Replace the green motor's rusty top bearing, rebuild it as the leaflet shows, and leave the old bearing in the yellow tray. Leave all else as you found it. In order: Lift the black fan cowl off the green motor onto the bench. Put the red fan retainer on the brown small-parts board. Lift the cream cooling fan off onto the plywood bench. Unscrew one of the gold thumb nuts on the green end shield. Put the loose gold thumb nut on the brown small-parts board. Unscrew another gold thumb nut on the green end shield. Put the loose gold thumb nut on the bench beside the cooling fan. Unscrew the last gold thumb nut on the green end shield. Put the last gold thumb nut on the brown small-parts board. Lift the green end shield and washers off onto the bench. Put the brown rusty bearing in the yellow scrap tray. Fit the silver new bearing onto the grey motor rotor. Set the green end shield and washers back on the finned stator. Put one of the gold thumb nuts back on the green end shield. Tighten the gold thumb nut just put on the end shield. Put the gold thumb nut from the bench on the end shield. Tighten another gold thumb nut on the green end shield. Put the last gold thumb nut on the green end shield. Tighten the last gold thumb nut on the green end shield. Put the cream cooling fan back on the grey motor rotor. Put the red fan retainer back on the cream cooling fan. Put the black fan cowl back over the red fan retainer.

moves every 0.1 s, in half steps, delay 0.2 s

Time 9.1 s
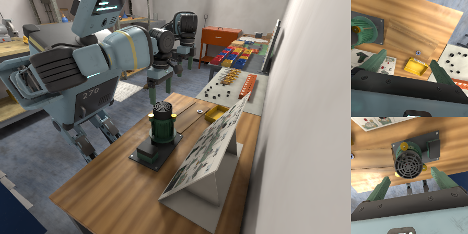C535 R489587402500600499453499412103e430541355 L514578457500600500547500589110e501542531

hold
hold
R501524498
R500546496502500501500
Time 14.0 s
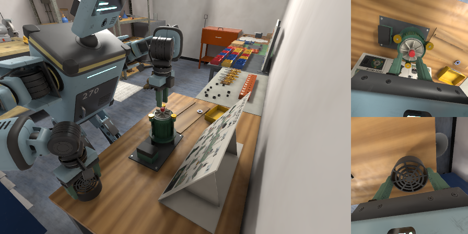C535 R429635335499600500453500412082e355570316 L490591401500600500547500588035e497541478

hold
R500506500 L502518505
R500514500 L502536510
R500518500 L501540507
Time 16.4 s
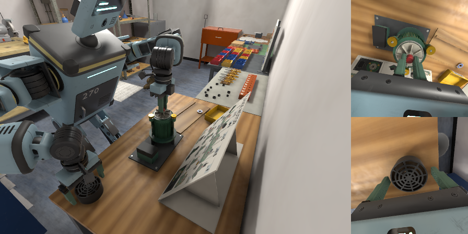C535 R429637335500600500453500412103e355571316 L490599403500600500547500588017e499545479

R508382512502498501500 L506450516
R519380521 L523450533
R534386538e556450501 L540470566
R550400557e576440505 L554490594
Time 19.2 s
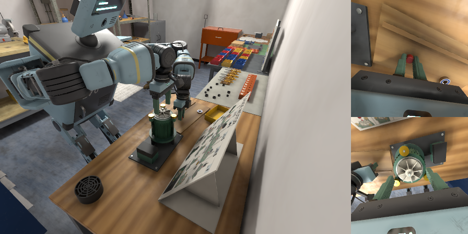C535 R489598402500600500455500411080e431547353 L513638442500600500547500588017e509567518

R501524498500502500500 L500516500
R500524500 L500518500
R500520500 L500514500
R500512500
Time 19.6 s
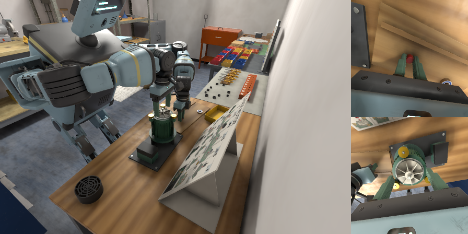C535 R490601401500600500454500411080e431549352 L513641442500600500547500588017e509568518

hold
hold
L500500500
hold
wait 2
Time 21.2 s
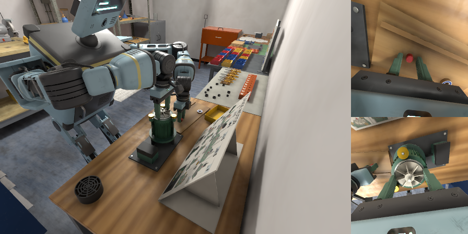C535 R490603401499600500454500411067e431550352 L513639442500600500547500588034e509568518

R486418492e495478502 L499408502501410503500e494450504
R466440473e469474474 L500408500501392503500e488446502
R439486449e443480444 L501408498501386503500e489446500
R414502430e424494423 L499408497502386501500e488448497
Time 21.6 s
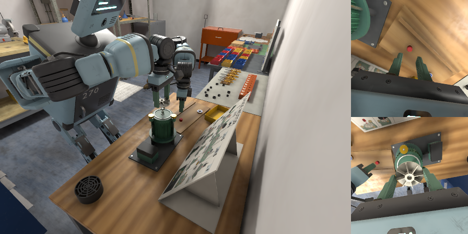C535 R488588401501600500454500411067e430545353 L513621442500600500507500600034e508559519

R400502422e412508416 L497408497500386500500e486448498
R401504420e405512422 L488416486499388502500e485448489
R404512423e402518429 L474430474501392503500e485452472
R409524428e404526439 L463452459501396503500e482448460
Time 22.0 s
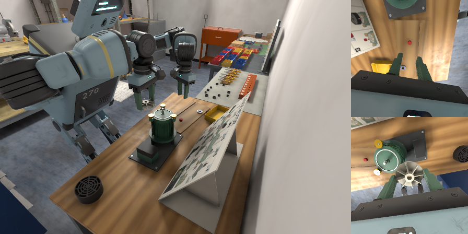C535 R472586387501600500454501411067e414543338 L513601442500600500429500571034e505547519

R415542432e407536448 L453476446500398500500e479448450
R424560438e412544457 L447492441500400500500e481458442
R441582449e425550467 L443500439501398503500e480464440
R455598462e441552475 L444502438501398503500e474464437
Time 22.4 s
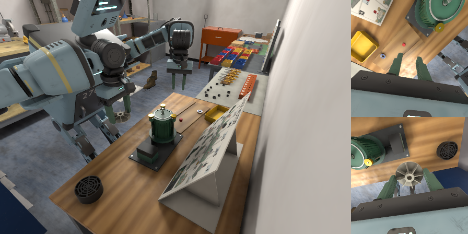C535 R452591372500600500454501411067e393548324 L505590434500600500400500499034e501536511

R469614474e459554483 L448514442499404502500e474470437
R483624484e479554487 L454526449500416500500
R494624493e496552494 L470536468500448500500e490494468
R499618497e503550497 L488542488500478500500
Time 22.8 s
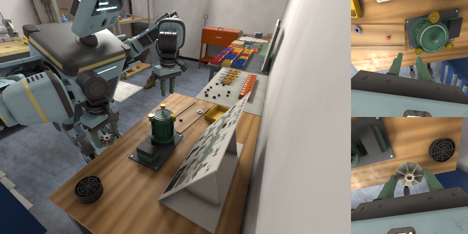C535 R441612363500600501454500411067e379560318 L493591420500600500428500431034e496528497

R502594501e508538501 L499528497
R500566500
R500530500 L500500500
hold
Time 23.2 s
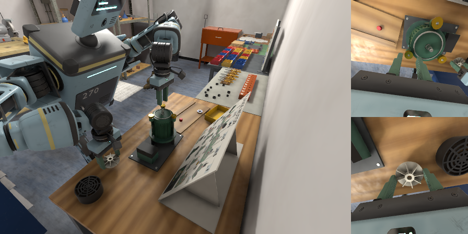C535 R440637362499600501454500411067e379570317 L489598416500600500447500415034e495528492

R502498501
hold
hold
hold
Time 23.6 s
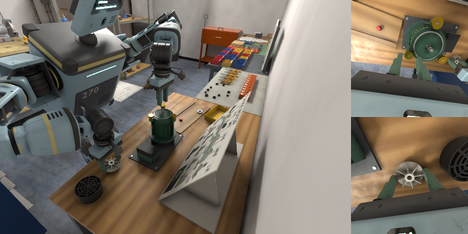C535 R440641362500600501454501411067e380572317 L489598416501600500447500415034e495528492

R500508500 L500502500499480502500
R500518500 L502506501499460502500
R500520500 L502508501499456502500
R500518500 L501510503502460501500
R500510500 L499516502502476501500
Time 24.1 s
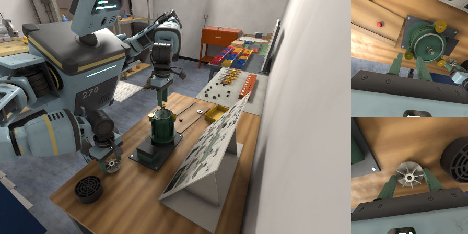C535 R440643362500600501454501411067e380573317 L489599416500600499460499408034e495528492

L500522500
L503518499
hold
hold
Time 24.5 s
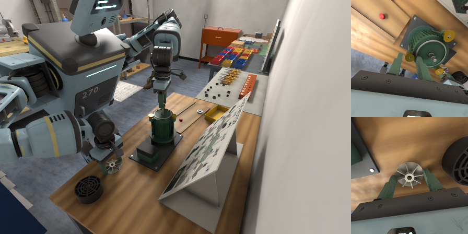C535 R440644362500600501454501411067e380573317 L489602417500600500478500402034e495528491

hold
hold
hold
L503498499
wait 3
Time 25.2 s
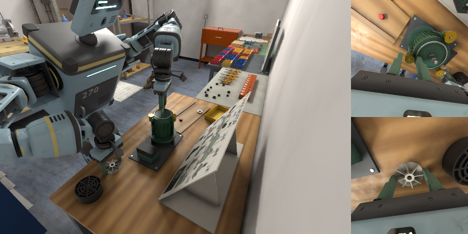C535 R440644362500600501454501411067e380573317 L490603417500600500478500403034e495528491

L501502498500500500480
hold
hold
hold
hold
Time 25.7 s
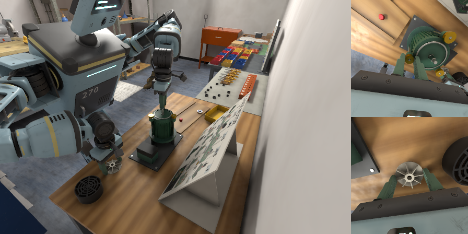C535 R440644362500600501454501411067e380573317 L490603417500600500478500403022e495528491

hold
R498506499 L501500498500472500490
R498502499 L501500498500426500500
R498500499 L501500498499392502500
L501500498499382502500e469464491
L501500498501384503500
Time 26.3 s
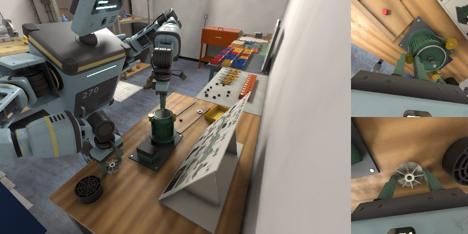C535 R440644362500600501454501411067e380573317 L490603417500600500503500400021e493526490

L501500498502388501500
L501500498502414501500
L501500498502458501500
hold
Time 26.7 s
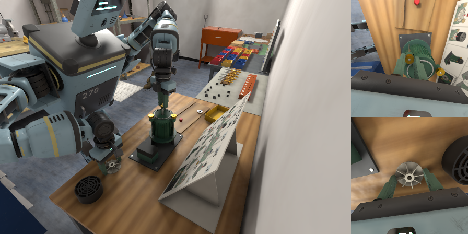C535 R440644362500600501454501411067e380574317 L490603417500600499578499438021e487519488

L501500498499498502500
hold
hold
R500500500500500500513 L501500498500502500510
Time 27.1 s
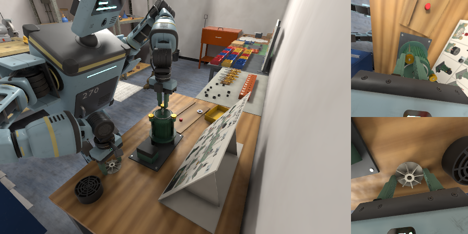C535 R440644362500600501454501411067e380574317 L490603417501600500589499454021e485517487

hold
hold
hold
R500494500 L500500511
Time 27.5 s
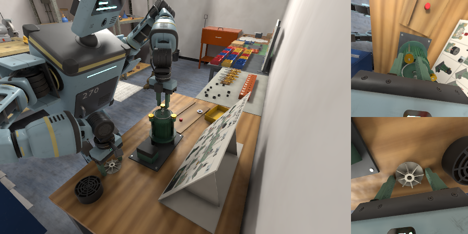C535 R440644362500600501454501411080e380574317 L490603416501600499589499454031e485517487

R500482500 L499500528e515506528
R500466500 L494500536e522510541
R502452501 L481500531e520512536
R500446500e500472500 L466500520e515512521
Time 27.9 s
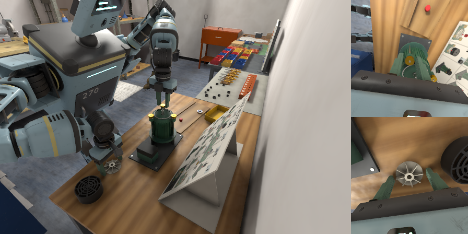C535 R440642362500600501454501411080e380573317 L490603419501600500588499453031e486518490

R497454501 L458500502e514514504
R498470499 L462500482e508514486
R499488497 L467500465
R499498497 L484500454
